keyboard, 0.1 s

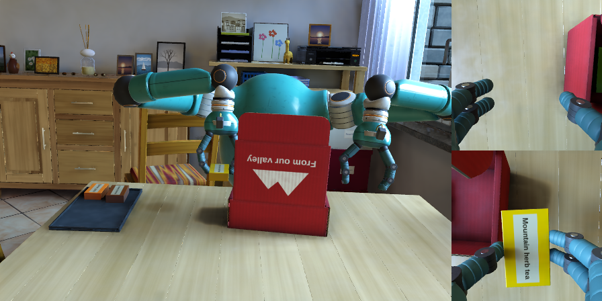R -6 310 1071, -2 98 -21, -100 -2 1, 45, tips 0 -31 145, 12 31 147, -12 31 146. L 357 315 1013, -13 96 -25, -99 -10 13, 74, tips 0 46 145, 12 -45 146, -12 -45 146. Base. Camera 422, 1 24 97, 100 -3 0

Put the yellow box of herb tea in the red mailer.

R> d20 s4 e1 x15
